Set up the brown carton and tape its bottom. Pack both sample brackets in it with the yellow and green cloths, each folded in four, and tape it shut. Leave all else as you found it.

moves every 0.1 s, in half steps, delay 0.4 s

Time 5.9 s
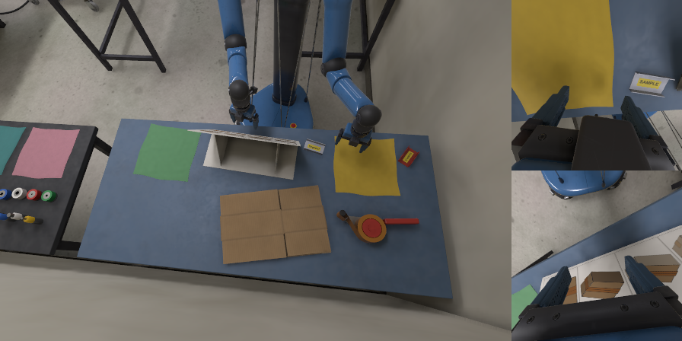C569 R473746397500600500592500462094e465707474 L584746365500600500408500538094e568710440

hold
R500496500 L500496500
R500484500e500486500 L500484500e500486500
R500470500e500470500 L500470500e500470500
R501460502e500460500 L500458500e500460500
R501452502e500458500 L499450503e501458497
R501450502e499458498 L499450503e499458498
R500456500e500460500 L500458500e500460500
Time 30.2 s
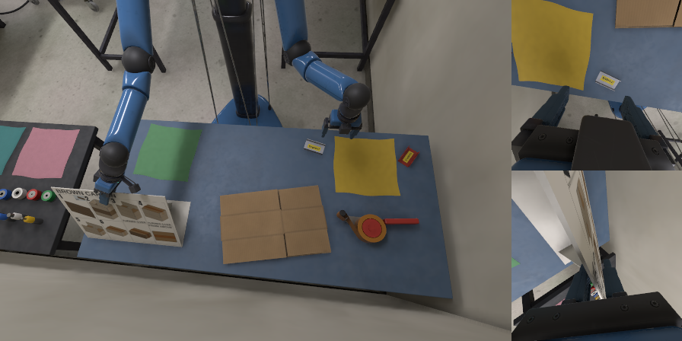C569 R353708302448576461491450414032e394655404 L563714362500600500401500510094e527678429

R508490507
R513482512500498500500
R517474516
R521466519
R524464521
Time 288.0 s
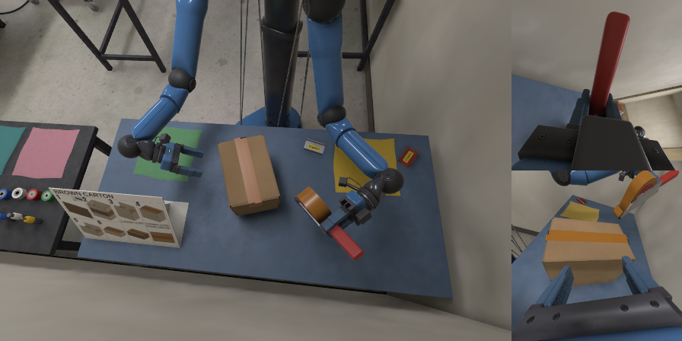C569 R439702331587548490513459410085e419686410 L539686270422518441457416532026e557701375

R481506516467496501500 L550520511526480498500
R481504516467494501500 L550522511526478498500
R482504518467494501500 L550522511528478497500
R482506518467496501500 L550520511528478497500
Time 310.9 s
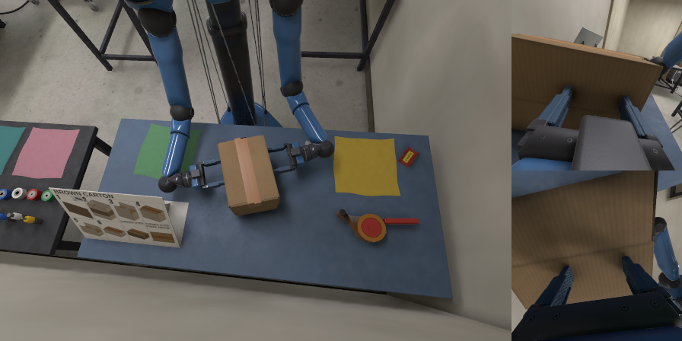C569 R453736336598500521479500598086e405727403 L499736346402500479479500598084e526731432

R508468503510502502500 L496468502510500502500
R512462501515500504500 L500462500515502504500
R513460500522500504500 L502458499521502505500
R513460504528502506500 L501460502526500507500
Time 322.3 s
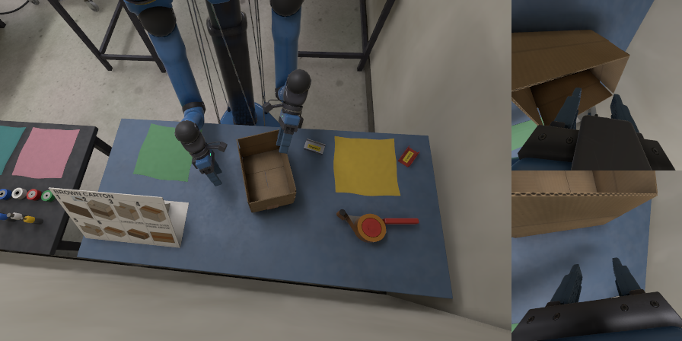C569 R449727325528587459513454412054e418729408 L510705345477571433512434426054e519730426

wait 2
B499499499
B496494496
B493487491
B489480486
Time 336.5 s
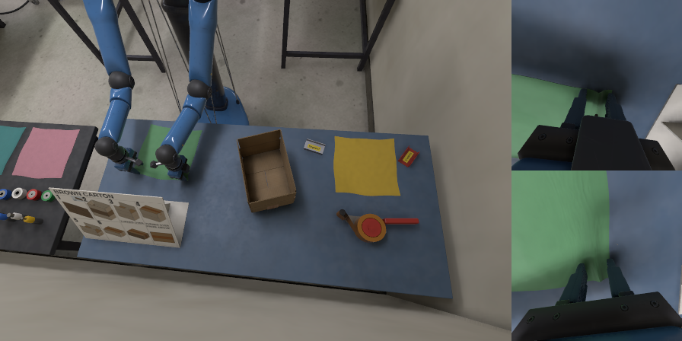C569 R345766353503600499483500401036e341711433 L402766343497600500483500402036e427713419

R499506498500500500510
hold
hold
L500508500
R500508500499500498497
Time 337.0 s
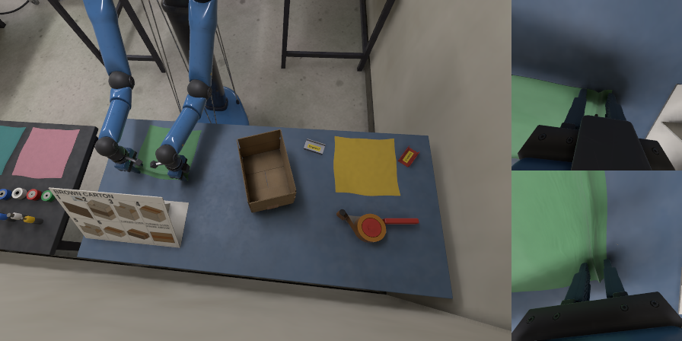C569 R345766353503600499483500401026e341711433 L402766343497600500483500402036e427713419

L500510500
R500506500500500500497 L500510500501500502495
hold
hold
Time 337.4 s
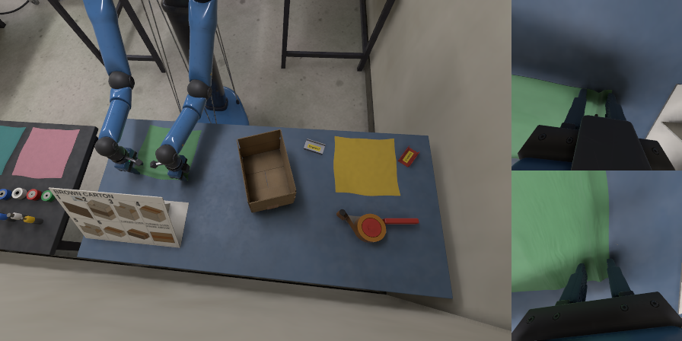C569 R345766353503600499483500401036e341711433 L402766343497600500483500402036e427713419

hold
hold
R500508500 L500508500
R502508499500500500495 L500510500500500500495
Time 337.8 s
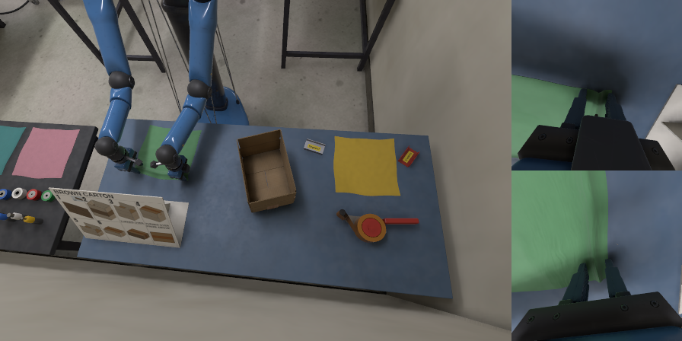C569 R345766353503600499483500401031e341711433 L402766343497600500483500402036e427713419

hold
R499506498 L500510500500500500497
hold
hold
R500508500
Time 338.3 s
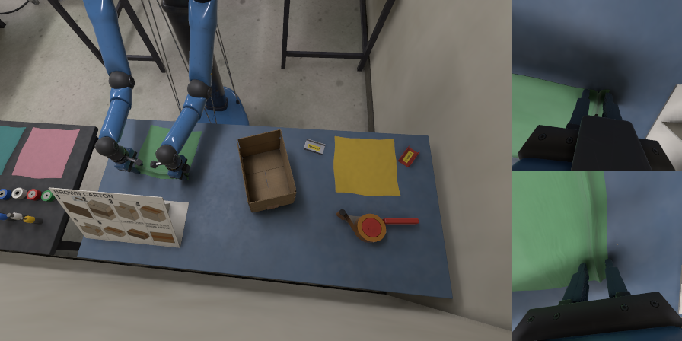C569 R345766353503600499483500401031e341711433 L402766343497600500483500402026e427713419

L500508500
hold
L500510500501500502503
R501506497
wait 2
R500508500 L500510500500500500497
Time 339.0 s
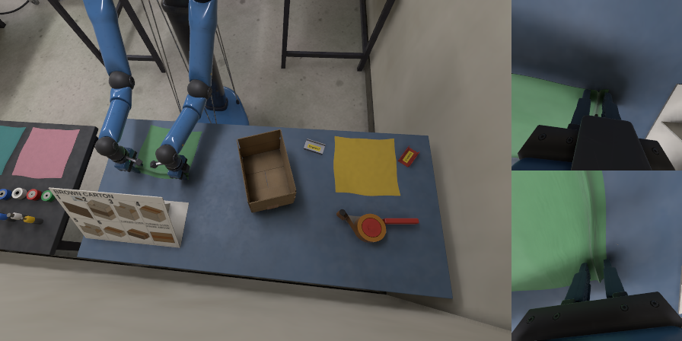C569 R345766353503600499483500401026e341711433 L402766343497600500483500402023e427713419

hold
R500506500
L500508500500500500509
hold
R500508500 L500510500
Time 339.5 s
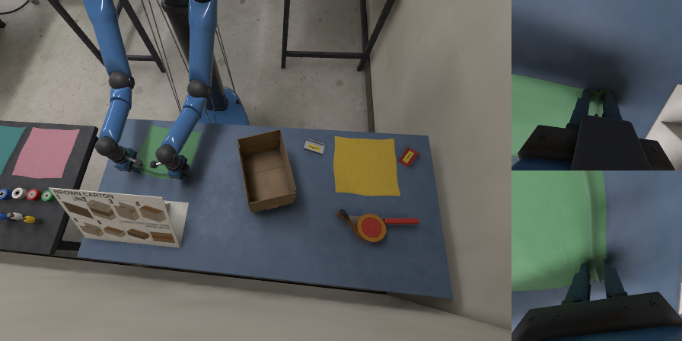C569 R345766353503600499483500401026e341711433 L402766343497600500483499402026e427713419

hold
hold
L501508502
hold
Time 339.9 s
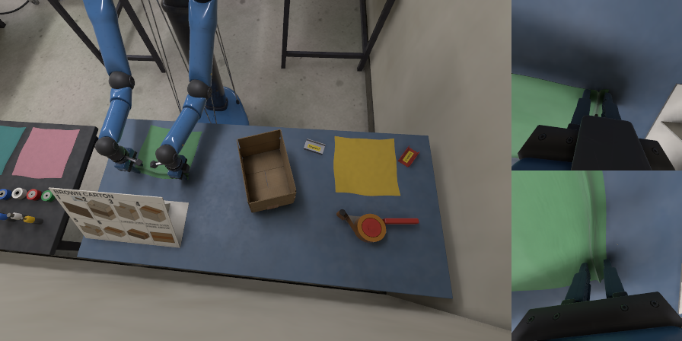C569 R345766353503600499483500401026e341712433 L402766343497600500483499402025e427713419

hold
R500506500 L501510502
hold
hold
hold
R500508500 L501508502
hold
hold
R500506500 L501510502
hold
hold
R500508500
L501508502
hold
hold
R500506500 L501510502
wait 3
R500508500 L501508502
hold
hold
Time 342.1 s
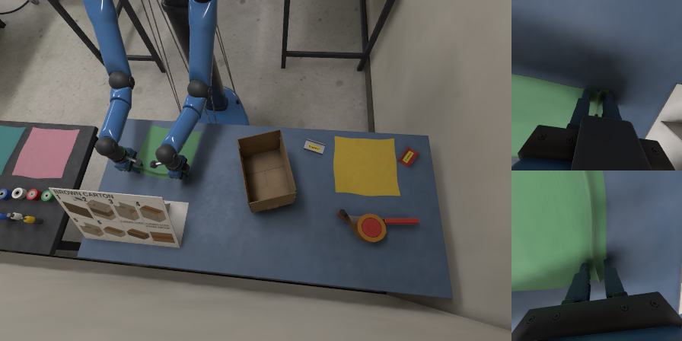C569 R345766353503600499483500401026e341711433 L402766343497600500483499402025e427713419

L501510502
R500506500
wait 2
L501508502
R500508500
R500508500502500499495 L501510502503500501495
hold
R499506498
L500508500
hold
R500508500500500500497
L500510500
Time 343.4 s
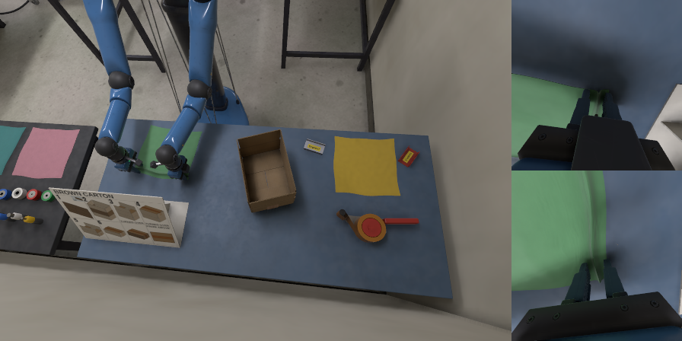C569 R345766353503600500483500401026e341711432 L402766343497600500483500402025e427713419

R500506500
R500506500499500498497 L500508500500500500495
hold
R500508500
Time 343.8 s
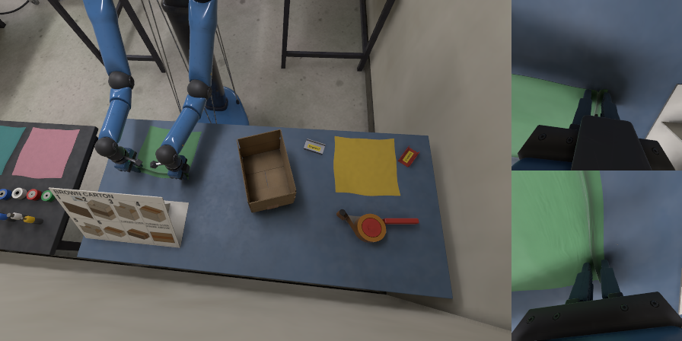C569 R345766353503600500483500401018e341711432 L402766343497600501483500402020e427713419

L500510500500500500497
hold
L500508500
R499508498500500500495 L500508500501500502497
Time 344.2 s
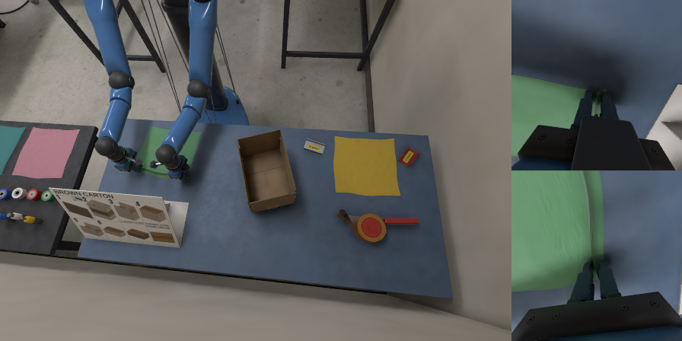C569 R345766353504600499483500401015e341712433 L402766343497600500483500402016e427713419

L500510500
R500506500
hold
hold
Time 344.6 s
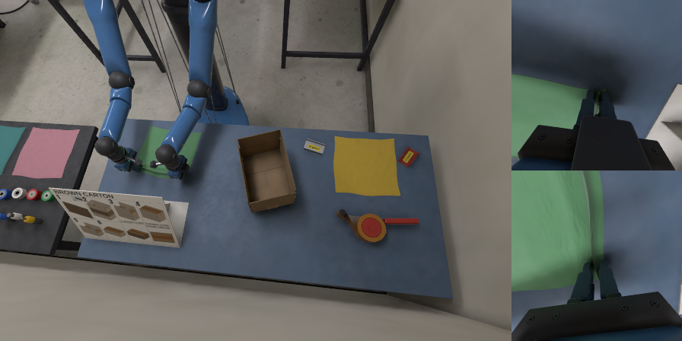C569 R345766353504600499483500401015e341712433 L402766343497600500483500402013e427713419

R501508497 L500508500
R501508497502500499497 L500508500500500500497
L500510500500500500497
L500510500500500500504
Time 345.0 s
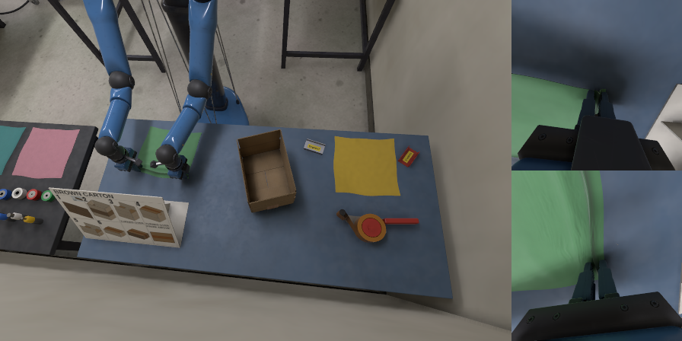C569 R345766353503600499483499401011e341712433 L402766343497600500483500402011e427713419

R500506500
hold
L500508500
R500508500500500500495 L500508500503500501490
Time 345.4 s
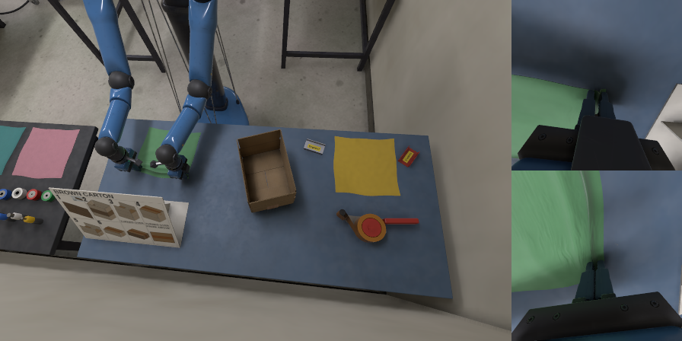C569 R345766353504600499483500402006e341711433 L402766343497600500483499402011e427713419

hold
R500506500
L501510502
hold
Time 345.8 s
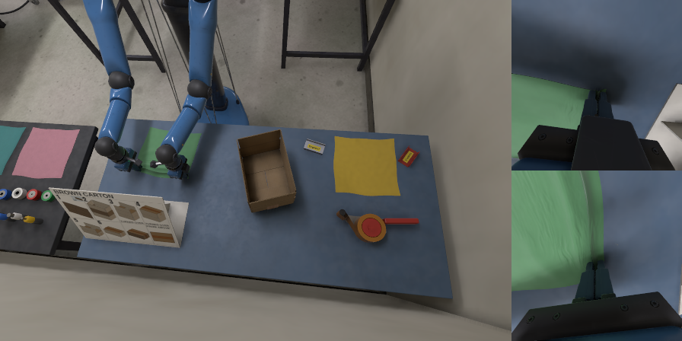C569 R345766353504600499483500401006e341711433 L401766343497600500483499401006e427713419

R500508500
L501508502
hold
R500506500 L500510500
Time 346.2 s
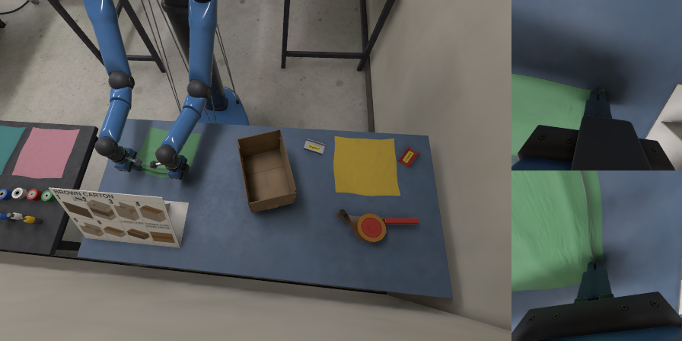C569 R345766353503600499483500401002e341711433 L401766343497600500483500401002e427713419

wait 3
R500504500 L501508502
R501502502 L501506502
R499498503 L502500504
R500492504 L501496506
R501486506 L502488508498498501500
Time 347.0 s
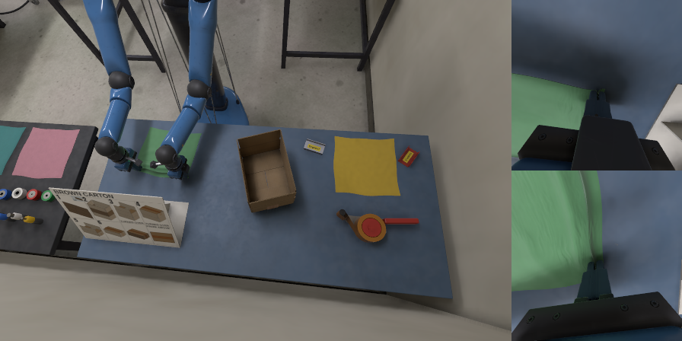C569 R345766353503600499483500401002e341711433 L401766343497600500483500401002e427713418

R502482508498500501500 L502482508
R503480510496500500500 L503480510496500500500
R503478514494500501500 L502478513494500501500
R503478519492498502500 L503476519492500502500
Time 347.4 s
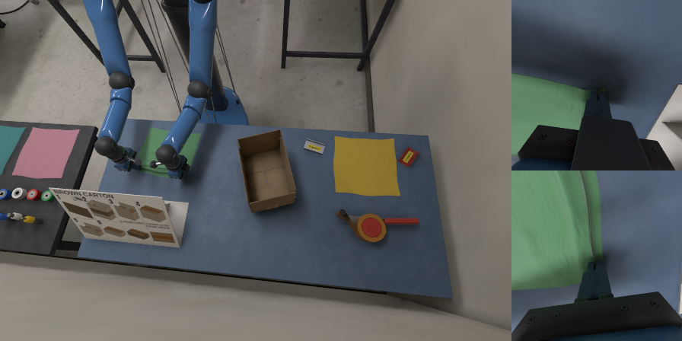C569 R345765353504600499483500401002e341712433 L402766344497600501483500401002e428713419

R503476519489498501500 L503474519489500501500
R504476521487500502500 L503476523487500502500
R504476525486502503500 L504478525486500503500
R504480527486500503500 L504480527483500502500
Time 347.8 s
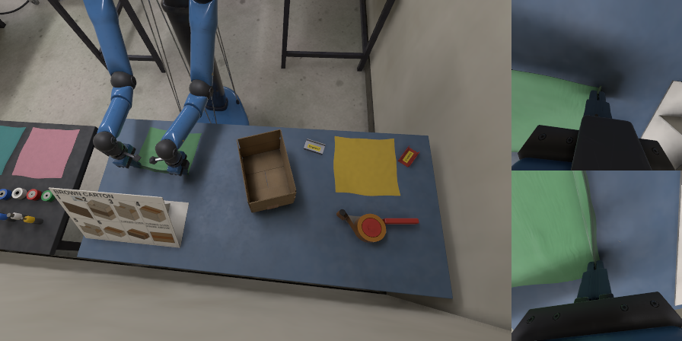C569 R346761355503600496483497402002e341715437 L402761346496600497483497401002e428716422

R505482529484500504500 L504482530483500502500
R505482533481500503500 L504484531483500502500
R504484534481500503500 L505484533483500502500
R505486533481500503500 L505486536481500503500
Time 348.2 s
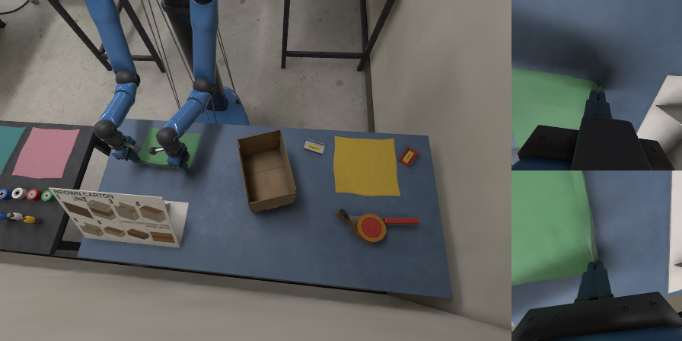C569 R347755360502599487483487402002e342720444 L403756351494599488484487402002e430722430

R505486533481500503500 L506488535481500503500
R505492533481500503500 L505492533481500503500
R507500532481500503500 L504498534479500504500
R505506533479500504500 L505506536479500502500
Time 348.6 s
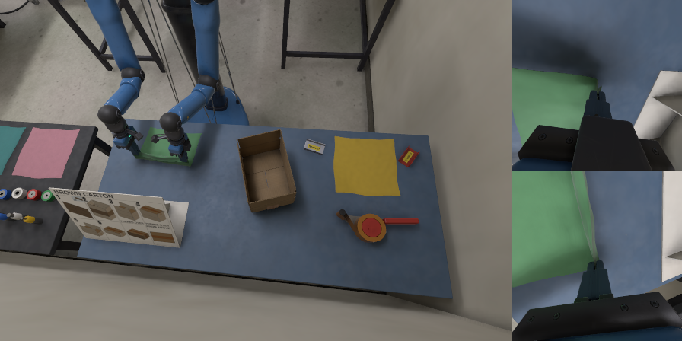C569 R348752367499596473484474405002e342727456 L404752358492596475484474405002e433727442

R505508536479500502500 L505510533479500502500
R506510535479500502500 L505512533479500504500
R505512533479500504500 L505512533479500504500
R504514531479500504500 L505514533479500504500
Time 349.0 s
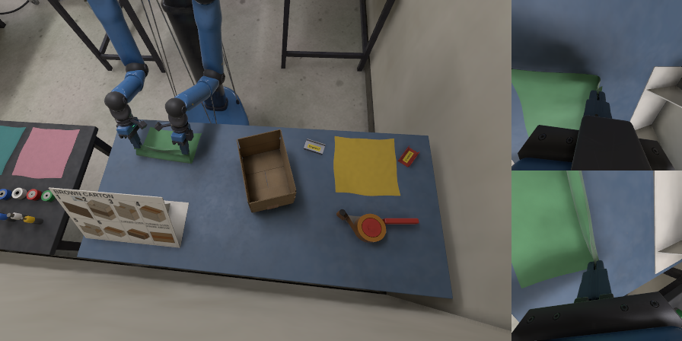C569 R350750374497591460485460410002e342731469 L405750365489591460485459410002e438732456

R504514531481500503500 L504514531481500503500
R505514529483500502500 L504514530483500502500
R504516525483500502500 L504518525483500502500
R504520522485500501500 L503520523485500501500
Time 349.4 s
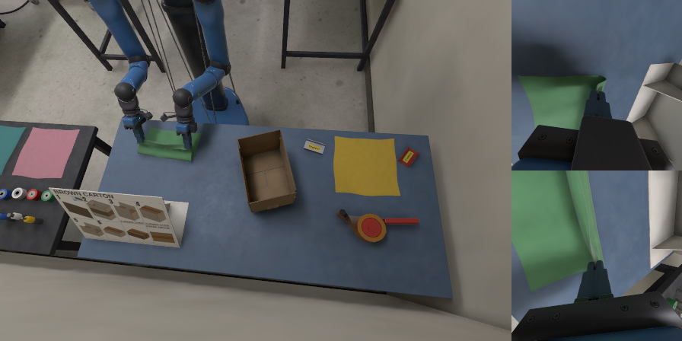C569 R351752382494584446486445417002e340734486 L407753373487583446486445418002e444735472

R504520522486500503500 L503520523486500503500
R504520521487500502500 L504520521487500502500
R503518519489500501500 L503518519489500501500
R501516515489500501500 L502516517490500503500
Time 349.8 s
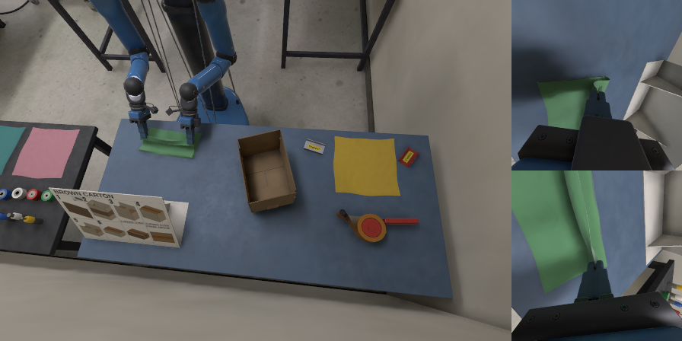C569 R352755388492575435487434426002e337734501 L408756379485575435488434426002e451734486

R503516514492498502500 L503516514492500502500
R504512512 L503512510494500501500
R501508506496500500500 L501508506
R500508504 L500506504
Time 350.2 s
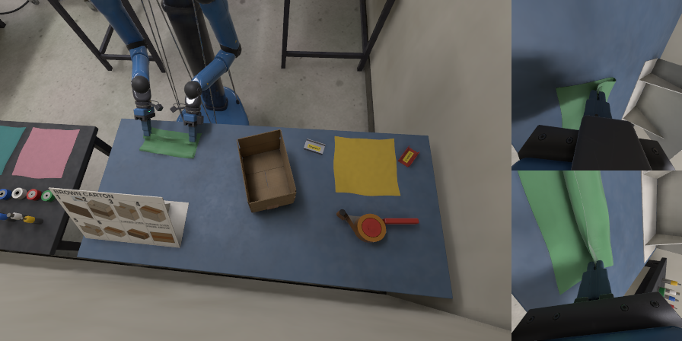C569 R353759392491569428488428432002e333733510 L409760384485569429488428432002e456732495

L502504504498500501500
L501502502
hold
R500500500
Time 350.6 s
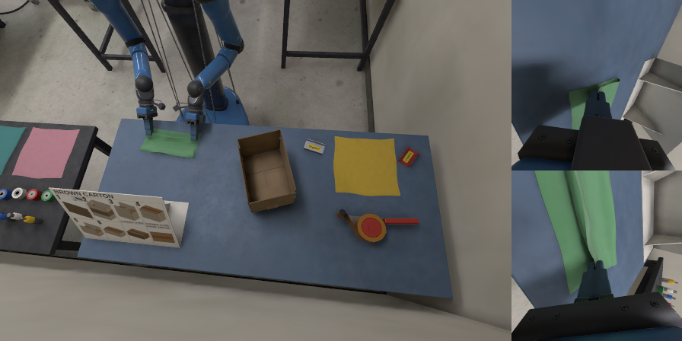C569 R354763395491565424489424436002e331732514 L409763386484565425490424436002e459730499

hold
R500500500500500500510 L500502500502500499510
R500498500500500500504 L500500500502500499504
R500496500500500500507 L500498500500500500507
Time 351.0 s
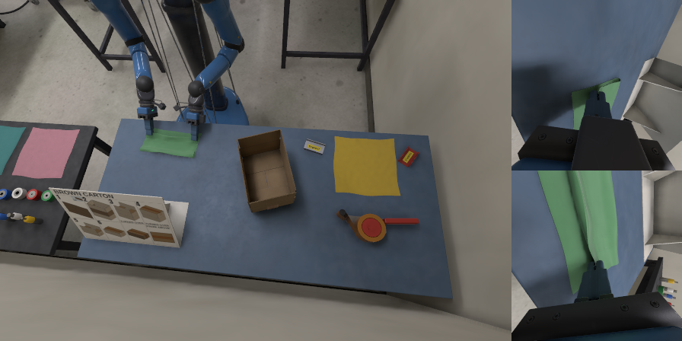C569 R354763396491565424489424436002e331732515 L409764387483564425490423437002e460730500

R500494500 L500496500
R500496500500500500507 L501496502500500500510
R500494500 L500492500
R501492502500502500519 L500492500500500500519
R501492502 L500492500
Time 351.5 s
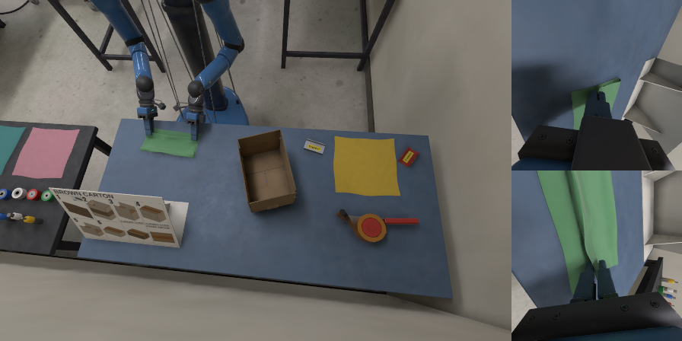C569 R354763396491565424489424436008e331732515 L409763387484564425490423437005e459730500

R501492502500500500506 L501492502500500500523
R500492504 L500492504
R500492504500500500504 L501494506500500500505
R501490506 L501490506
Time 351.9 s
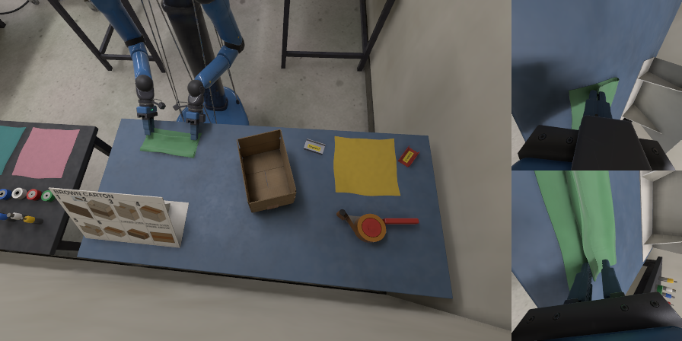C569 R354762396491565424489424436022e331732515 L409762387484564425490423437005e460730500

R500486509 L502486508
R500484513 L502484513
R501482515500500500504 L504482516500500500503
R502478517 L504478516
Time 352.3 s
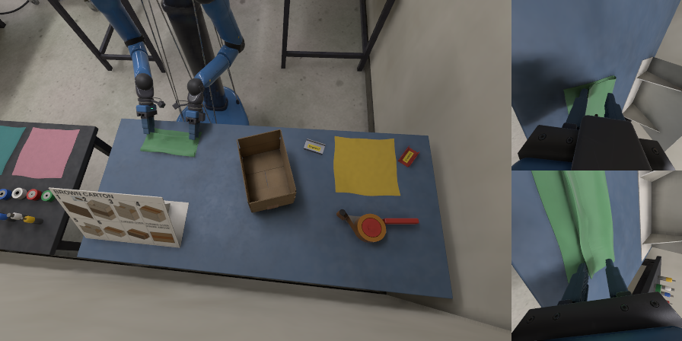C569 R354760397491565424489424436032e330732515 L410761388484564425490423437033e460730500

R502476517 L502476517
R502472517 L502472517
R502468517 L504468518
R502466517 L504466518
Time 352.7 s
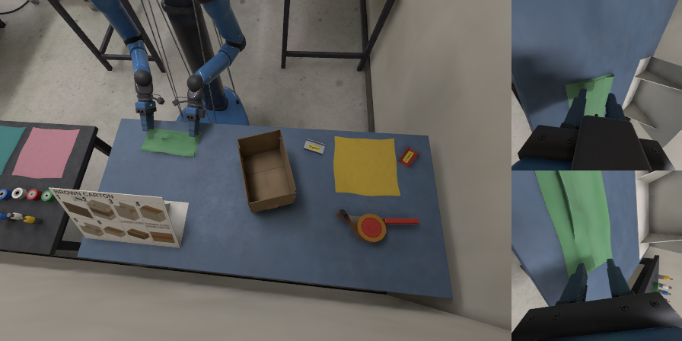C569 R354756399491565424489424436036e329731517 L410757390484564425490423437036e462729502

R502468517 L504468516
R500476513 L502476513
R500484509 L501484506
L499492503
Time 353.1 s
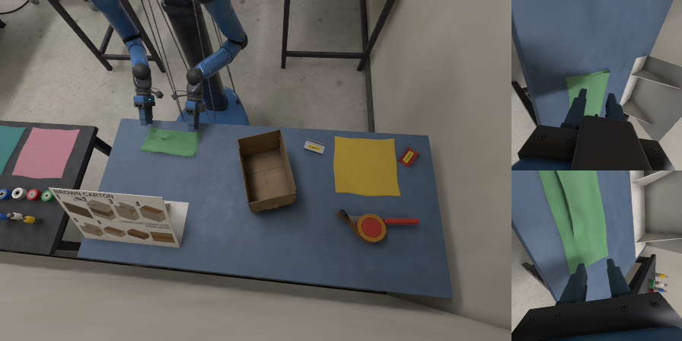C569 R354751403491565424489424436036e327730519 L411752394483564425490423437036e464728504

R500498500
L500500500
hold
hold
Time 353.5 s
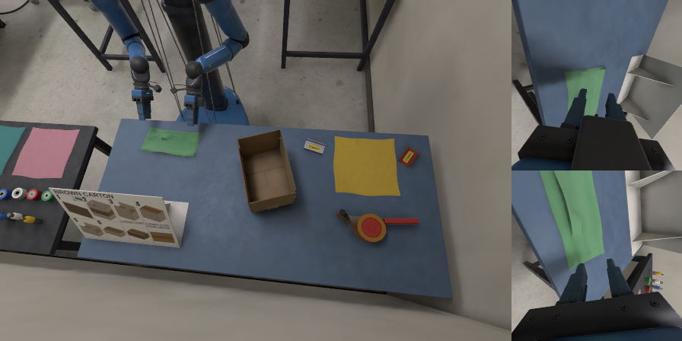C569 R355745406491565424489424436036e326730519 L412745397483564425490423437036e466727505

hold
Re498494501 Le501494502
Re497486504 L500502500e501486502
R500502500e498482505 Le502482504
Re496480506 Le502480504
Re496474506 Le502476504
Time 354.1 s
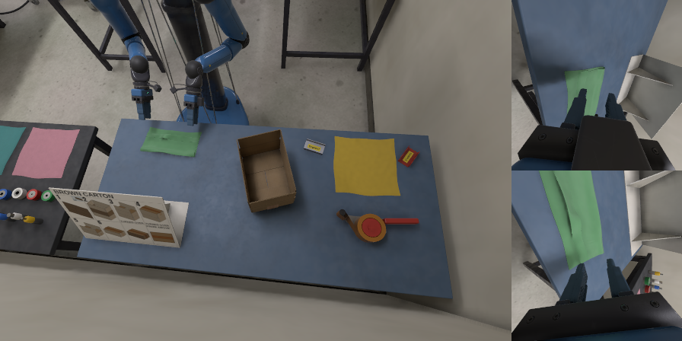C569 R355744406491565424489424436036e326730519 L412745397484564425490423437036e466727505

Re496470506 Le503470505
Re496468506 Le503468505
Re496464506 Le502466504
Re496462506 Le502462504
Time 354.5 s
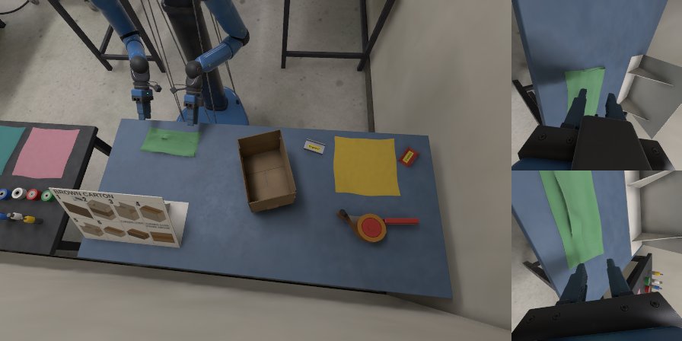C569 R355745406491565424489424436036e326727520 L412745397484564425490423437036e466724505

Re497460504 Le502460504
Re497460504 Le501460502
Re499460503 Le500460500
Re498460501 Le500460500
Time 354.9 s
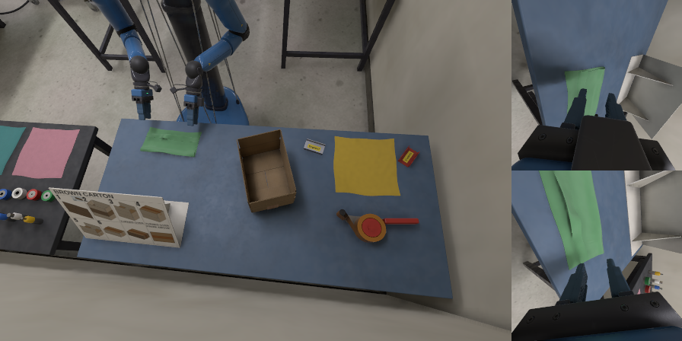C569 R355745406491565424489424436036e325719521 L412745397484564425490423437036e467717506

R500500500e500460500 Le499460498
Re500460500 Le499462498
Re502462499 Le496462497
Re501462497 Le496462497
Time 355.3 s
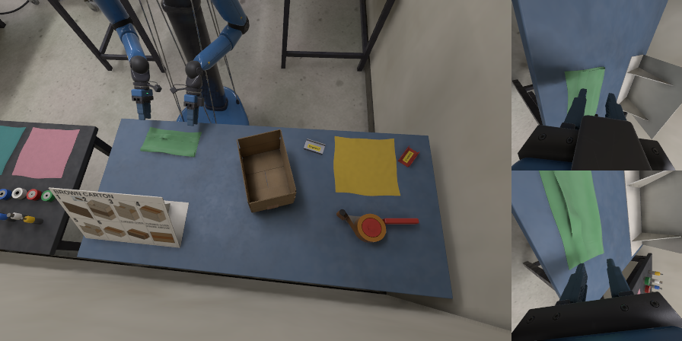C569 R355745406491565424489424436036e324710522 L412745397484564425490423437036e467708507

Re501462497 Le496462496
Re503462496 Le496462496
Re502462495 Le495462494
Re504462494 Le495464494
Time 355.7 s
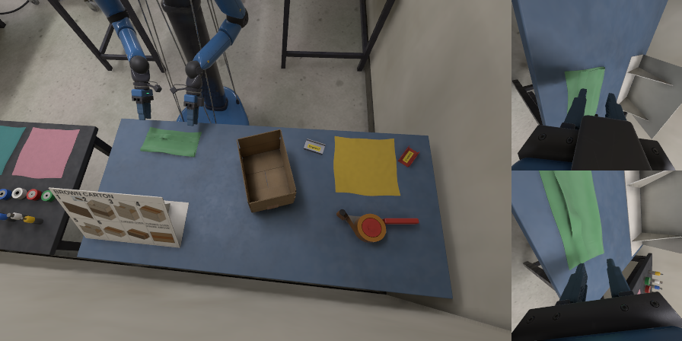C569 R355745406491565424489424436036e324702522 L412745397484564425490423437036e467699506

Re504462494 Le495464494
Re504462494 Le494464492
Re504466494 L500498500e494468492
Re504474494 Le495474494
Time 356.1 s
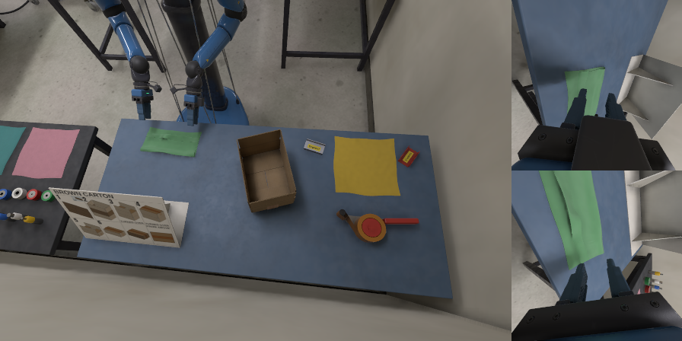C569 R355745406491565424489424436036e325693521 L412745397484564425490423437036e466691505

R500498500e502480495 Le497480495
Re503484496 Le498484496
hold
Re501492497 Le499492498
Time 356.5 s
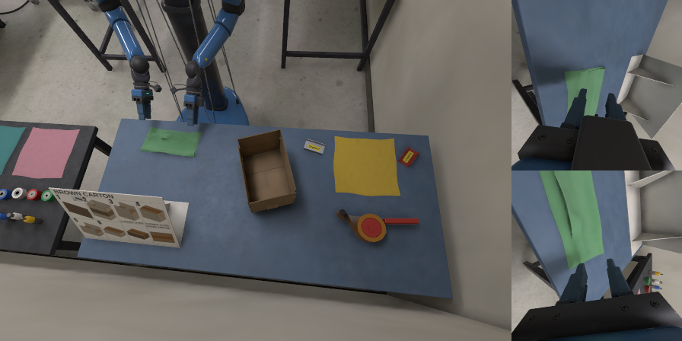C569 R355745406491565424489424436036e326685520 L412745397483564425490423437036e465683503

hold
hold
hold
hold
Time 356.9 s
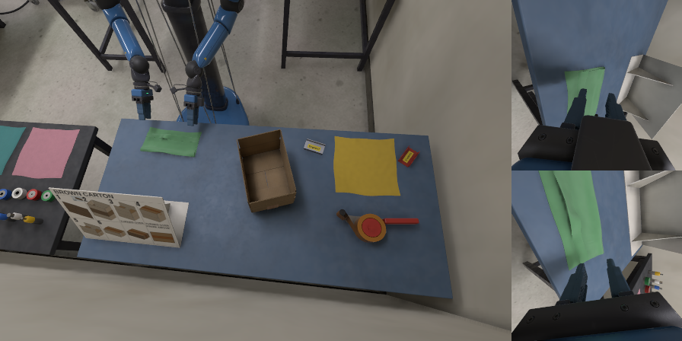C569 R355745406491565424489424436036e326681519 L412745397484564425490423437036e464679502

R501500497504500500500 L501500497504500498500
R500504496509500500497 L500504496508500498497
R499508489513500500500 L498506492514500497500
R499510485519500497500 L498510487521500496500
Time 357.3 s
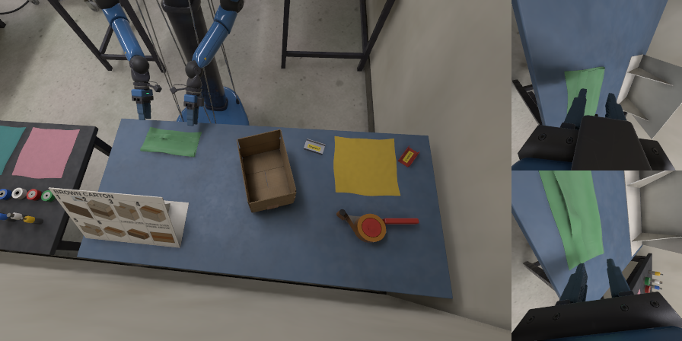C569 R355745406491565424489424436036e326681518 L412745397484564425490423437036e464679502

R497514481525502496500 L498514483524500495500
R496516479529500499494 L496516482529500495492
R498516479530500498500 L496516482530498494500
R499516480531502496496 L497514481530498494496
